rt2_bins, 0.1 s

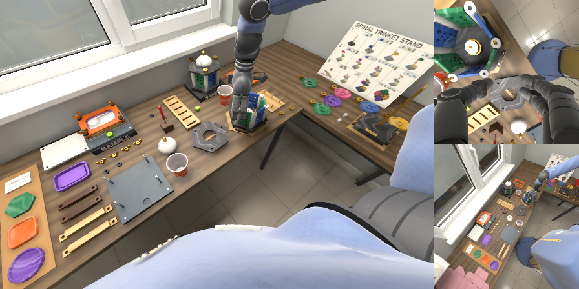R 598 -196 165, -6 4 -100, -97 23 6, 54, tips 0 -39 177, 15 38 178, -15 38 178. Base. Camera 124 -20 649, 55 -10 -83, -19 -98 0

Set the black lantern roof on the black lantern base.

0 120 144 119 128 125 155 154 128 128 128 128 128 128 128 128 128 128 128 128
